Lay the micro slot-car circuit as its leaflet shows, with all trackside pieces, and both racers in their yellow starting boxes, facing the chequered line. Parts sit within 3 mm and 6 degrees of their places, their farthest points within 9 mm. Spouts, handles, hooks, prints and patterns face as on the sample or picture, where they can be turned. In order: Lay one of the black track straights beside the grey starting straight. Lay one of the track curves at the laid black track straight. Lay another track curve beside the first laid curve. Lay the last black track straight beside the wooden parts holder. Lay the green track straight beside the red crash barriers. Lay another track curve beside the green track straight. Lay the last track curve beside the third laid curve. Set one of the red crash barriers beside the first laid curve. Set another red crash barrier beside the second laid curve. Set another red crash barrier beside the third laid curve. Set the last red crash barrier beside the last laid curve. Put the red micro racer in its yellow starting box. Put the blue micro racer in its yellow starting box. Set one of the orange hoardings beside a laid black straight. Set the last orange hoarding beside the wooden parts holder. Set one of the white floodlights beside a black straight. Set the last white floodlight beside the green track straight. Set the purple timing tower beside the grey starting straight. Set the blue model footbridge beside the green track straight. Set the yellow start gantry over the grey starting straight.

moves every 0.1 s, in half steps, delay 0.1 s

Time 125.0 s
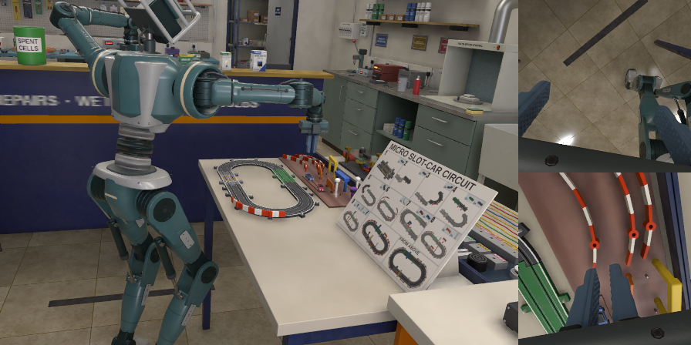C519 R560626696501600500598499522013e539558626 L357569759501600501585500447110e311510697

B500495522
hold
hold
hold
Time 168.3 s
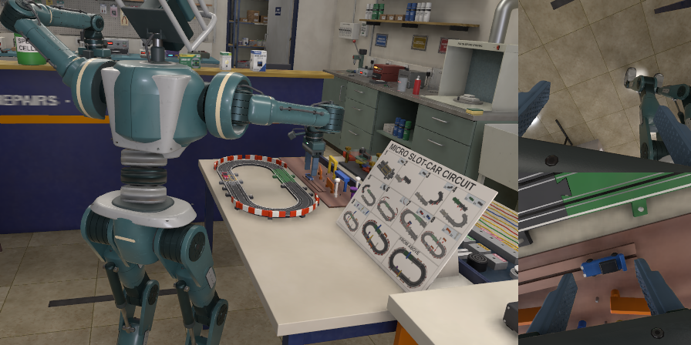C519 R558638660500600500476500597062e558569586 L351569674500600501595500468110e321510605

hold
R499512498500496500500
R499524498500492500500
R499528498
R500522500
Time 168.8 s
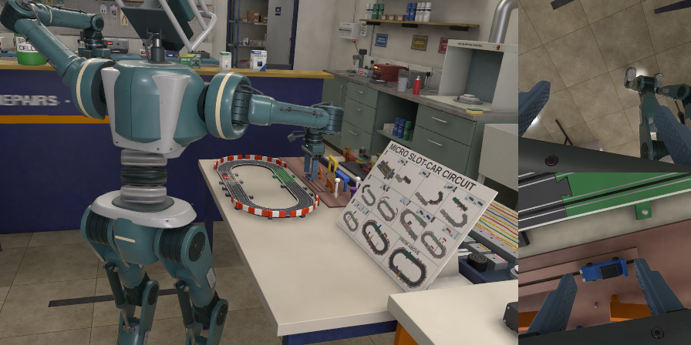C519 R558641660500600500473500596062e557571586 L351569674500600501595500468110e321510605

R500512500e499496506
Re500496503
hold
R499502498500500500476
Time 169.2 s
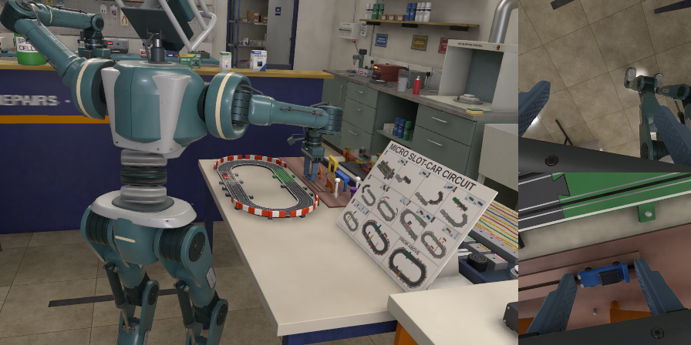C519 R558643660500600500473500596062e557571587 L351569674500600501595500468110e321510605

R500502500
hold
hold
hold
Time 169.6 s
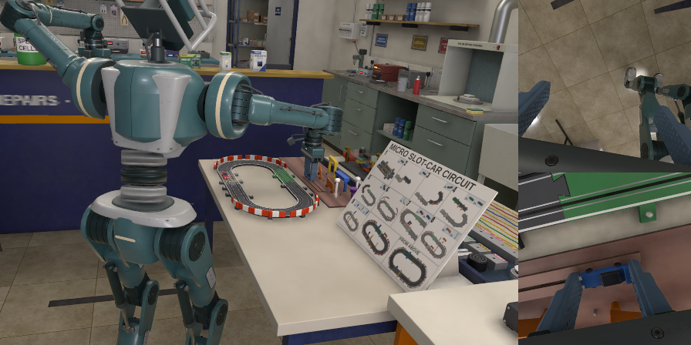C519 R558643660500600500473500596049e557571587 L351569674500600501595500468110e321510605

hold
R500480500
R492460499
R462452496
R430460493
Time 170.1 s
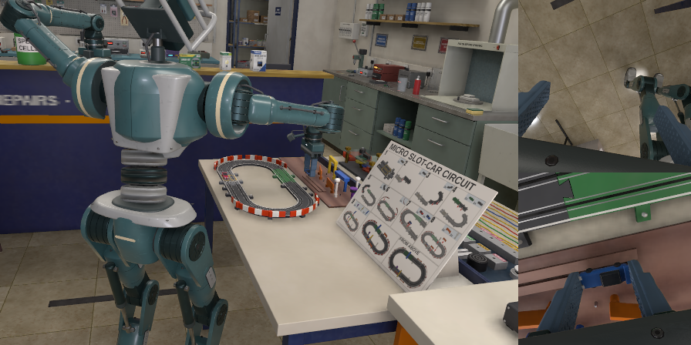C519 R555637660500600500473500596049e558568586 L351569674500600501595500468110e321510605

R406476491
R396490488
R392498489
R392500489e488500524
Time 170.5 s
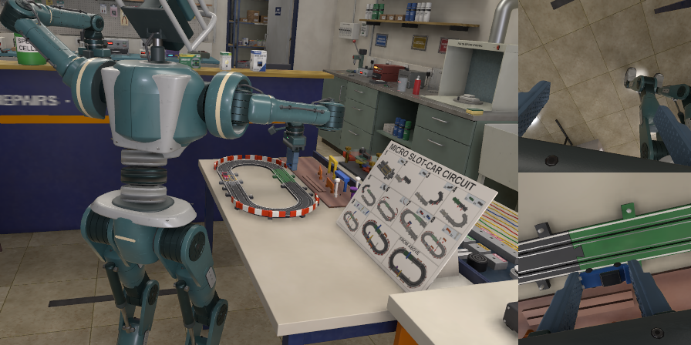C519 R534633658501600500473500596049e558568587 L351569674500600501595500468110e321510605

R392500489e484496532
R392500489e481502534
R392500489
R392500489
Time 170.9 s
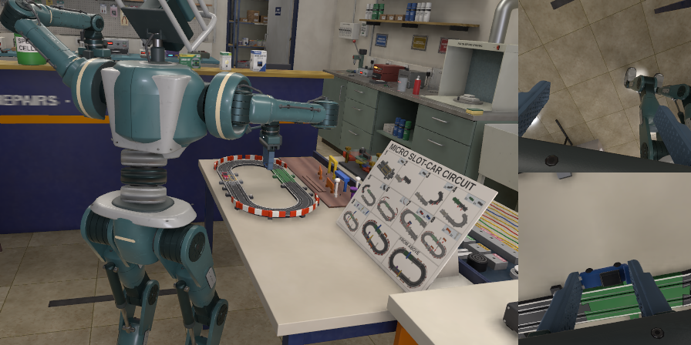C519 R511633655501600500473500596049e553568594 L351569674500600501595500468110e321510605

R393502488
R396508488
R410520490
R428532494501502502500
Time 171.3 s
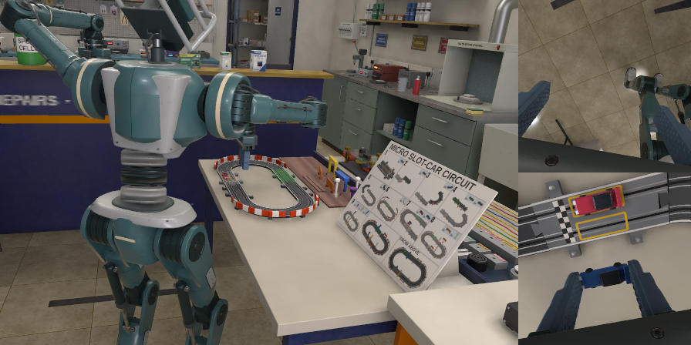C519 R490635653501600500473500596049e545571604 L351569674500600501595500468110e321510605

R456536495
R482532499
R496520501
hold
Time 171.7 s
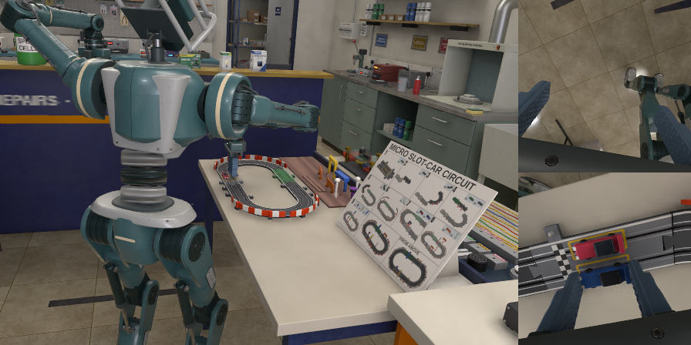C519 R484642653500600500474500596049e542575607 L351569674500600501595500468110e321510605

R500500500
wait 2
R502502499
R502504499
R502508499
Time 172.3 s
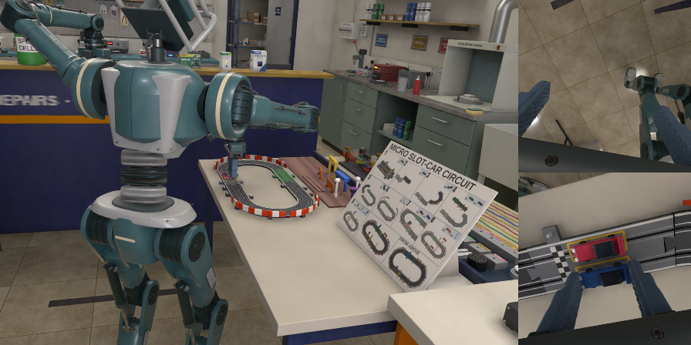C519 R484642653500600501474500596049e542575607 L351569674500600501595500468110e321510605

R502508499
R500510500
R500508500
R500506500
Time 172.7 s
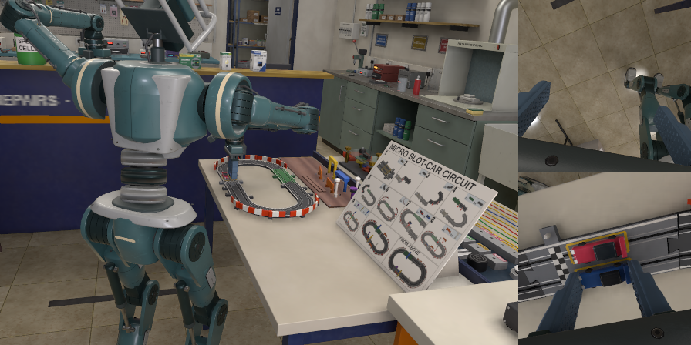C519 R484644653500600500474500596049e542576607 L351569674500600501595500468110e321510605

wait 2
R500502500498498501510
hold
R500502500500500500500
hold
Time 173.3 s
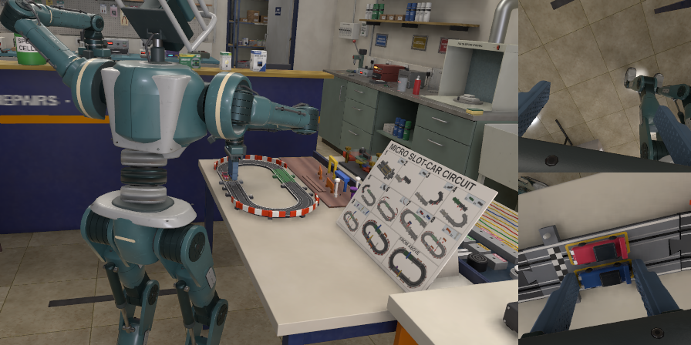C519 R484644653500600500473500596059e542576607 L351569674500600501595500468110e321510605

R500486500
R502464499500502500500
R509444498500512500500
R520434497500524500500
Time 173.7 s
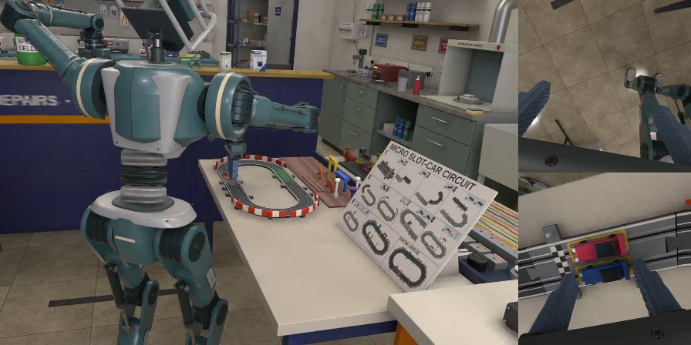C519 R484640652500600500474500597059e543573606 L351569674500600501595500468110e321510605

R538440494500534500460
R556456491500536500460
R567474489500538500461
R570486487499538498500
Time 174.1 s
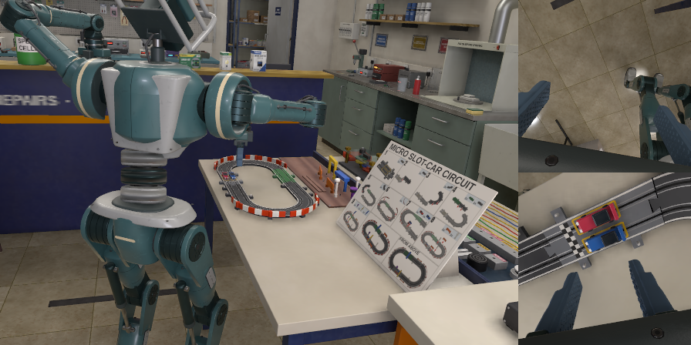C519 R493628651500600500498500600042e550568599 L351569674500600501595500468110e321510605

R572496486499538498500e534490452
R575500486500538500500e531486451
R575502486500538500500e528492451
R575502486500538500500
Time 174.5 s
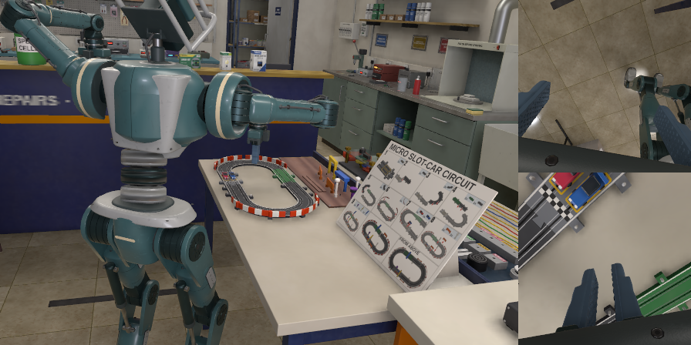C519 R509627648500600500526500596017e557566589 L351569674500600501595500468110e321510605

R573500487500538500500
R573500487500538500500
R573500487500538500500
R575500486500536500500
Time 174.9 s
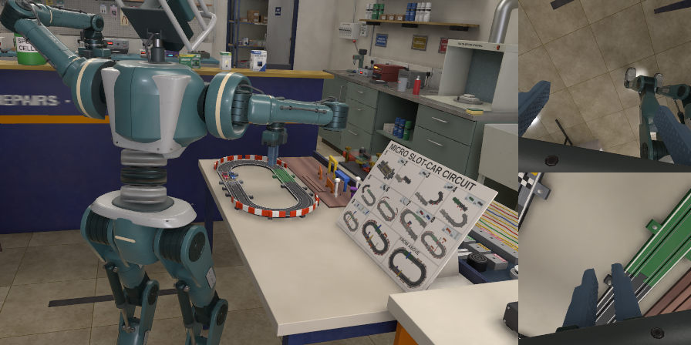C519 R524628645500600500552500585017e561566578 L351569674500600501595500468110e321510605

R575500486500536500500
R575500486499538498500
R573500487499538498500
R573500487500538500500
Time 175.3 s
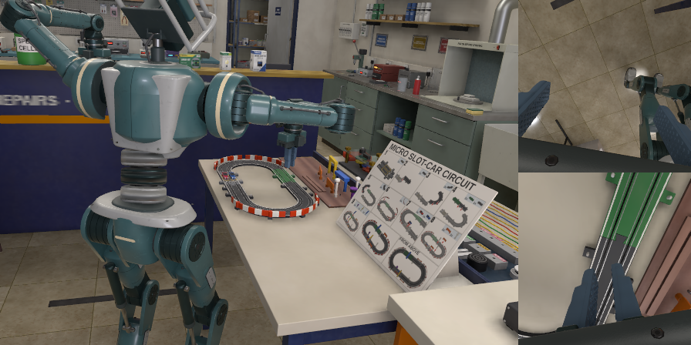C519 R540627642500600500573500568017e564565570 L351569674500600501595500468110e321510605

R573500487500538500500
R575500486500538500500
R575502486500538500500
R575502486499538498500
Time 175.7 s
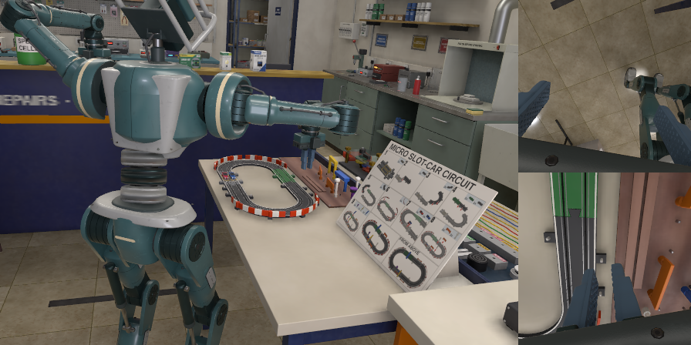C519 R556627639500600500589500545017e565565564 L351569674500600501595500468110e321510605

R573506487499536498500
R570514487500536500500e502496489
R557522489500528500500e501498494
R536526495502516499500
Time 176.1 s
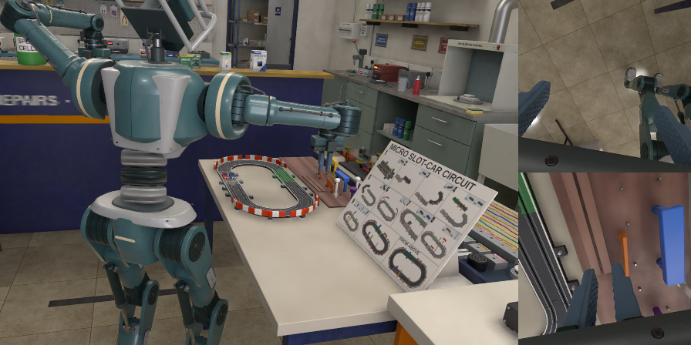C519 R571630636499600500598501520017e565564562 L351569674500600501595500468110e321510605

R516524498
R506512498499502498500
hold
hold
